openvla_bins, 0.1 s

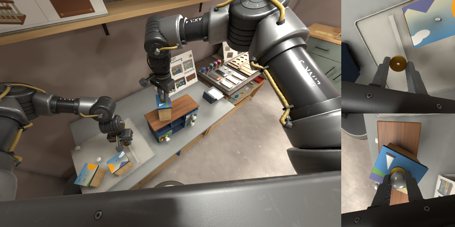R -37 -82 589, 0 59 81, -75 -53 39, 26. L -251 166 668, 0 58 81, -99 10 -7, 31. Base. Camera 796, 0 -59 -81

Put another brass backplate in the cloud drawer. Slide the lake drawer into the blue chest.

128 128 128 128 153 163 1 121 139 114 128 116 111 0 128 128 128
